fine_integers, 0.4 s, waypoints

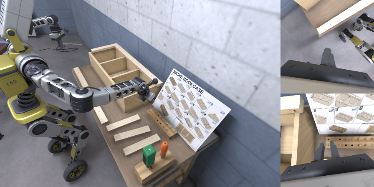R 499 -540 139, 50 0 -87, 0 -100 0, 20. L 331 300 253, -1 0 -100, -82 -57 0, 0. Base. Camera -33 -996 810, 52 54 -66, 72 -69 1
49880,-53975,13888,-30355,4,-8076,2000,33110,30041,25297,27829,-14570,-97,0,0,0,0

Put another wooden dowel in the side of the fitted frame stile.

50374,-62812,8077,-30378,17,-8124,2000,33141,30023,25288,27830,-14570,-106,0,-1,7,1
